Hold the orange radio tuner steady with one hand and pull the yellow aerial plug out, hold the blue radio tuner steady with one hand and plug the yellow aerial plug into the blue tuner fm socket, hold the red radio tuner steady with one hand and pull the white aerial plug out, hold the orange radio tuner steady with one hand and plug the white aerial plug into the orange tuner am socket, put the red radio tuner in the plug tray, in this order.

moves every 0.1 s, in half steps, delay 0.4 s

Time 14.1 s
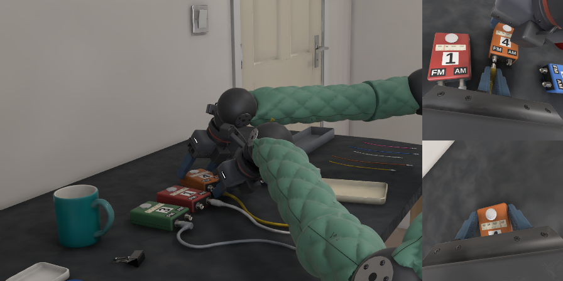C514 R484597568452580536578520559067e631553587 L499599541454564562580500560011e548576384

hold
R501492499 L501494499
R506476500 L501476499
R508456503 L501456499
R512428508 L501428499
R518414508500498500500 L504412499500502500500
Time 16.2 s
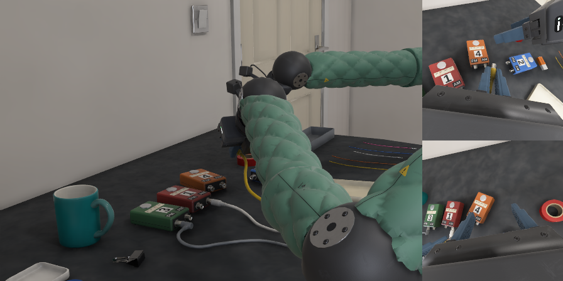C514 R507576572431572507521511597080e665535614 L510576541484564575598500520011e533558375

R543498499504460510500 L524494497500526500500
R543496499502460509500 L523496495501524499500
R542496502502460509500 L523494495501524499500
R542496502501458510500 L523494495500526500500
R543498499501458510500 L526494496500526500500
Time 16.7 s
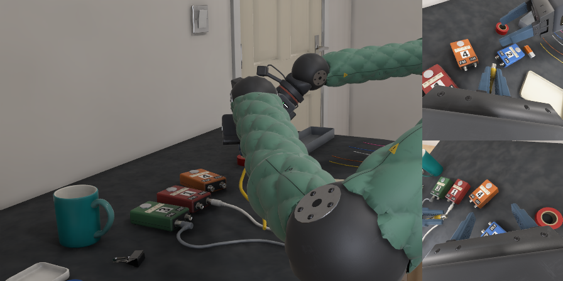C514 R518576573428567484485507599080e679526620 L516576541502564577600500497011e529552373

R543496499500460508500 L523496495500524500500
R543502499500460508500 L523500495500524500500
R535524500500468508500 L519522497500520500500
R527546497500474506500 L516544497500516500500
R514548498500486503500 L509548498
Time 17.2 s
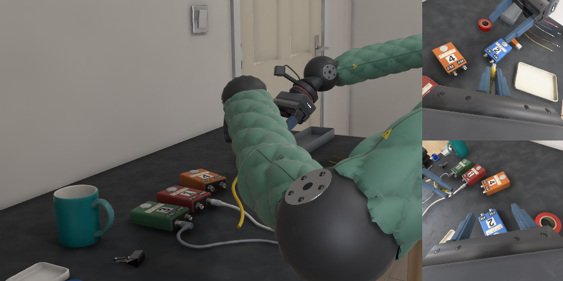C514 R528576573433562460450502587080e688520623 L522575540519564575597500475011e527550374

R504538496 L503536497
R502518496 L503518497
hold
R501496499
R501496499
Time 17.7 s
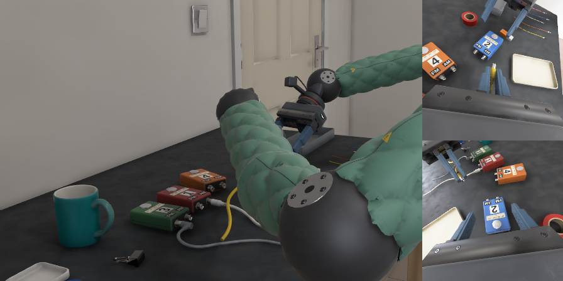C514 R535585574440558445433500574080e691526621 L525583540529564571593500462011e529553375

hold
hold
L500498497
R500496497 L500498497
hold
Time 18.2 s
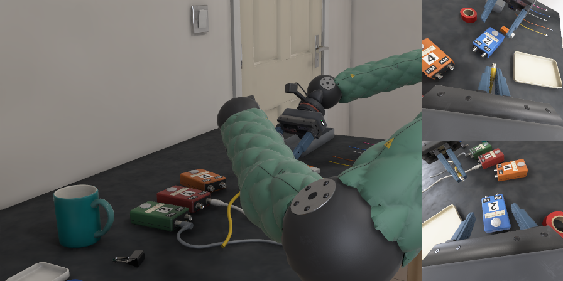C514 R535587574440559446433500574080e691527621 L525585540529564571593500462011e529553375

R500496497 L500496497
hold
R500496497
R500504497e483506496
R500518497500498500500
R500530497
R499538496
R499530496
R500522497
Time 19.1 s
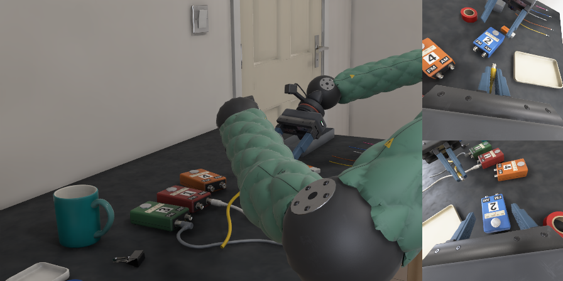C514 R535588574440558445432500574080e690527621 L525585540529564571593500462011e529553375

R501514499
R502506496
R502502496
hold
R501498499501500499460
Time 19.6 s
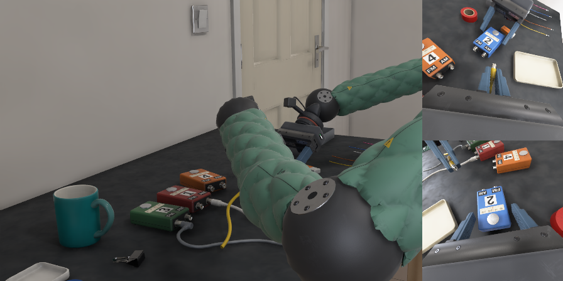C514 R535597574440558445432500573080e689531619 L525585540529564571593500462011e529553375

R501496499500500500460
R500496497500500500460
R500496497500500500460
R500496497500500500490
R500496497500500500490
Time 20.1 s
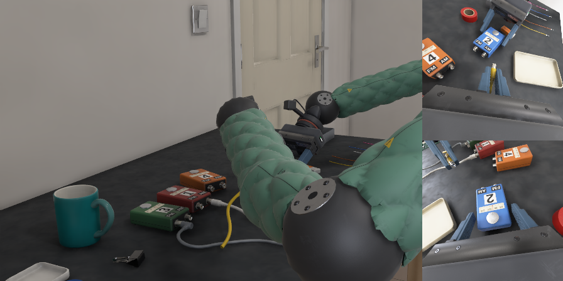C514 R535597574441559445432500573072e689531619 L525585540529564571593500462011e529553375

R500496497500500500490
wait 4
R504492496500496500500 L503498503
R510486496500488500500 L505500509
R514488495501480501500 L509502516
R520492495501472501500 L513502523
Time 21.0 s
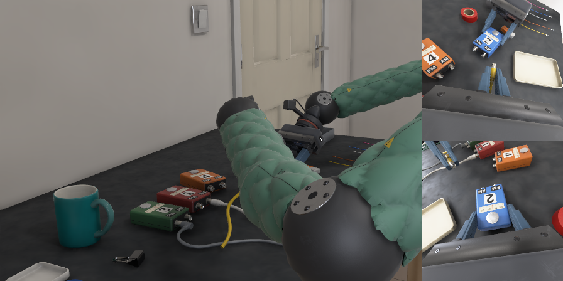C514 R535597574441559445432500573065e689531619 L525585540529564571593500462011e529553375

R524496494500464500500 L514502530
R527496494500462500500 L515504532
R524496494500466500500 L514504530
R520496495500472500500 L512504525
R513498494500480500500 L512500519
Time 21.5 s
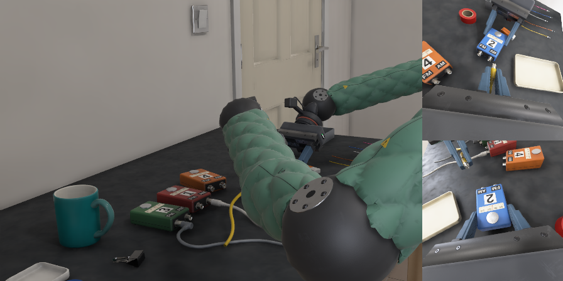C514 R539596573453559434419500558065e688532618 L527586545529564571593500462011e530554380

R509502495500488500500 L511502515
R504504496500494500500 L508500512
R504504499 L507500510
hold
L503498500
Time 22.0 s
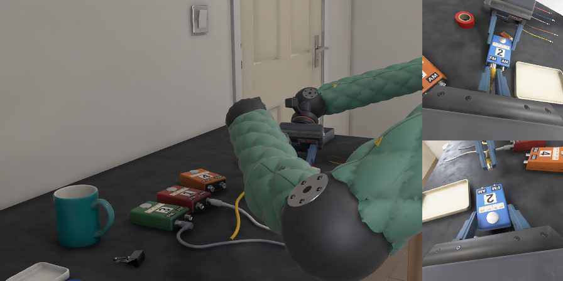C514 R543597572468559426408500539065e684534617 L530588552529564571593500462011e530555387

R501498499
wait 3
L499512496500502500500
L498526491
L499536490499502501500
L499536490
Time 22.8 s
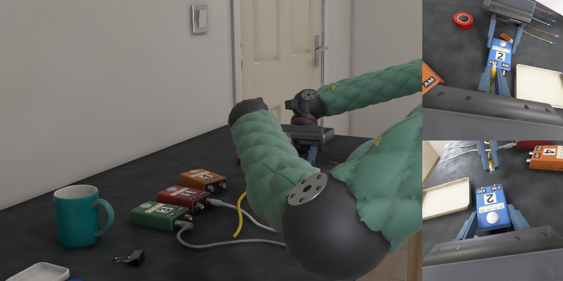C514 R543597572469559425408500538065e684534617 L531589554529564571593500462011e531556389

L499530493
L499520493
L500510494
L500506497
L500500497
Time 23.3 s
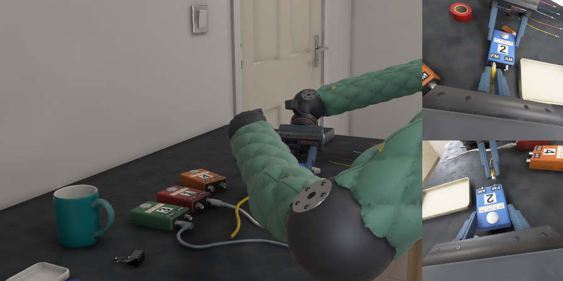C514 R543597572469559425408500538065e684534617 L530597552530565570592500461011e533558388

hold
hold
hold
L503496500
L504496504
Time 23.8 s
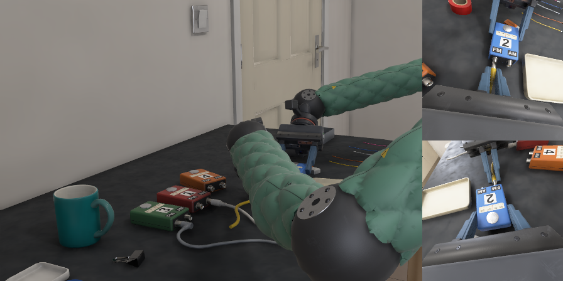C514 R543597572469559425408500538065e684534617 L530599552530565570592500461011e533559388

L504498504
L504498504
L503498503
L504496504
hold
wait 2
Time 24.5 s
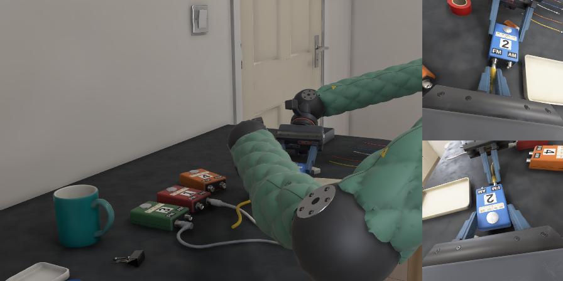C514 R543597572469558425408500538065e684534617 L531599553530565570592500461011e533559389

R502498496 L505498509
R500498494 L509498516
R499498490 L510498518
L512498519
hold
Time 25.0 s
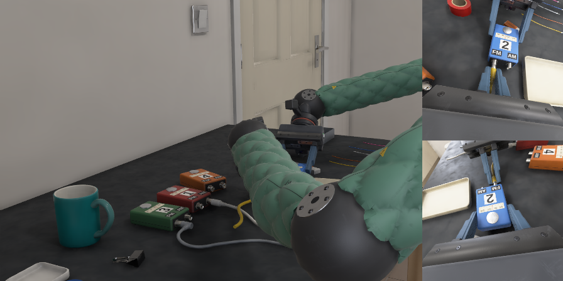C514 R543597572469558425408500539065e684534617 L531599554530565570592500461011e533559390

hold
R498498486 L506498503
R498498489 L503496494
R499498490 L501496489501500499500
R502498493 L499498487
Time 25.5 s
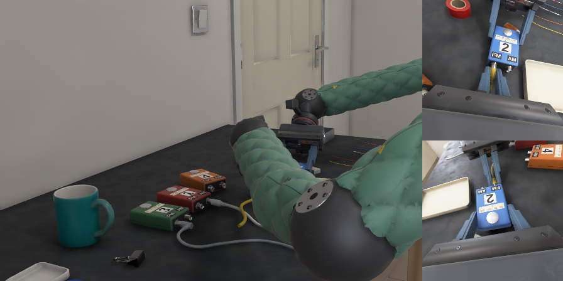C514 R543597573468559426408500539065e684534617 L532599556529565570592500461011e533559392

hold
R501498499
hold
L497496494
R501500499500500500515 L497496494500500500512
hold
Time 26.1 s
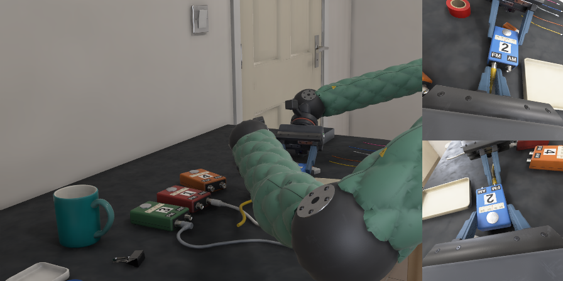C514 R543597572469558425407500538065e683534617 L532599555530564571592500461011e534559390

hold
hold
R501492499 L501494499
R501476499 L503480497
R500458497501502501500 L500460497
R493440490501508501500e495478510 L492440494499494501500
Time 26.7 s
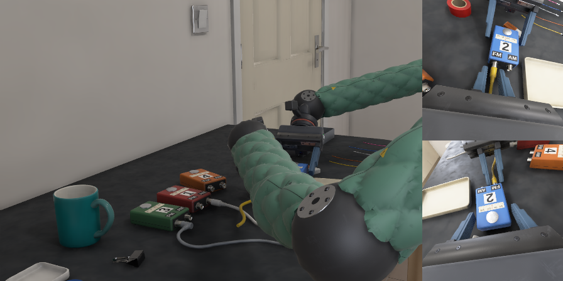C514 R543598572470558425407500538080e683535617 L531599554530564571592500461023e533559390

R485436481501518499460 L481434491497488500540
R477452472501526499460 L469448487497480497540
R473476468501534499460 L464474487497476497540
R471492465504538496467 L464492487497476497540
R472498466506538495500 L464496487497476497540
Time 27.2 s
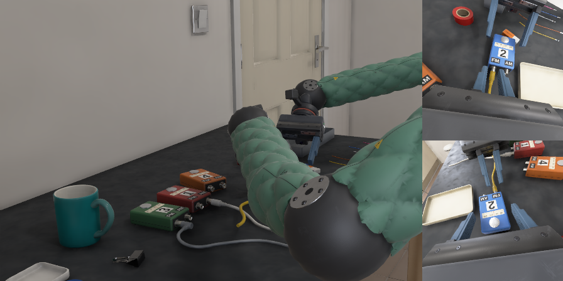C514 R542587571465559427410500543080e685529620 L529589554527565571594499465023e530555389

R472500466507538496500 L464498487497476497540
R473500468507538493500 L464498487497476497540
R475498469507536493500 L467498487497478497522
R476500468506536492500 L468498486497478497500
R475500466505538493500 L467496487497478497500
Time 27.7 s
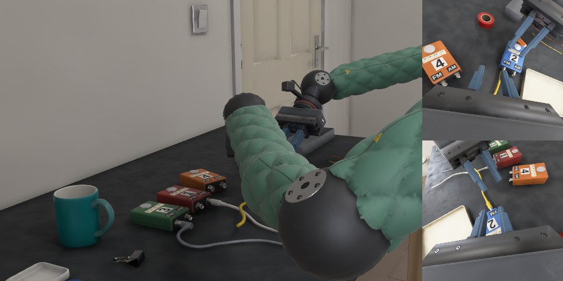C514 R534585563446563444428500570025e685526621 L519586551513566574599496486058e529554385

R473500468505538493500 L467498487499478496500
R473500468505538493500 L464498487499478496500
R472500466503540492500e449544473 L462498485497476497500
R472500466503540494500 L462496485499474499500
R470500467503538494500 L464498484499474496500
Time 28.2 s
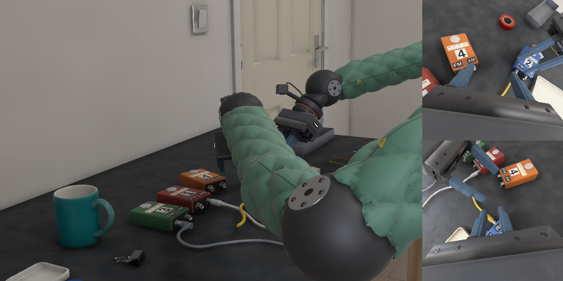C514 R527586555436569467455500589025e678526620 L510586548501568573600492506080e530555383

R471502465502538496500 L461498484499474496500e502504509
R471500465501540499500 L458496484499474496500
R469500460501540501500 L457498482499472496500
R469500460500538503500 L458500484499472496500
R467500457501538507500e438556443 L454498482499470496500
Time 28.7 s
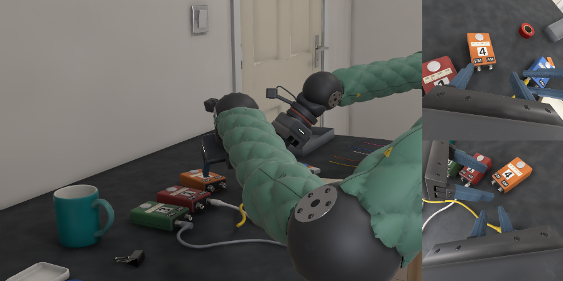C514 R519587547433573491487500599025e667538613 L500587545487569571595489528080e531556382

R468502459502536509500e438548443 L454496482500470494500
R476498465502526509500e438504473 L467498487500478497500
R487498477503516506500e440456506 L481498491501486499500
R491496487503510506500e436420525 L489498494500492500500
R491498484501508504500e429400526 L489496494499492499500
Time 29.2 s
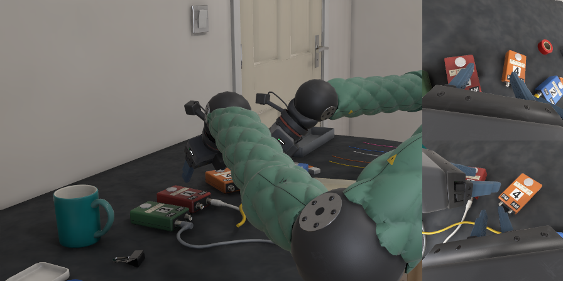C514 R511587537431571515521500598025e653552600 L488587541473571565585485551080e533559383

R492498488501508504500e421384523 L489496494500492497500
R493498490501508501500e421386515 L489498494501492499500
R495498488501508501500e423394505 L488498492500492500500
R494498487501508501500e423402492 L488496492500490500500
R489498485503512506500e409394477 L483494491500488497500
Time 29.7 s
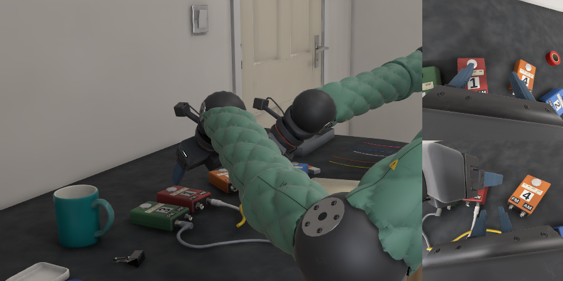C514 R507588533429566523532500595025e637533605 L484587540468571562579483559080e534560383

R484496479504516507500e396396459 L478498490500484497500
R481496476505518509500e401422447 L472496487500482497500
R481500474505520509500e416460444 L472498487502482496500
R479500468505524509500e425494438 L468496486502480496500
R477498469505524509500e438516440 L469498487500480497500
